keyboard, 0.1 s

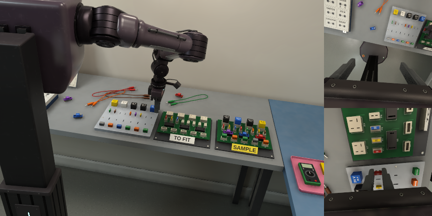R 23 767 1237, 0 100 0, -17 0 -98, 18. L -309 410 1141, 0 100 0, 100 0 -5, 110. Base. Camera 824, 3 52 85, 100 -6 0

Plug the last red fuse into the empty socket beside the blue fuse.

R> d24 s5 x18
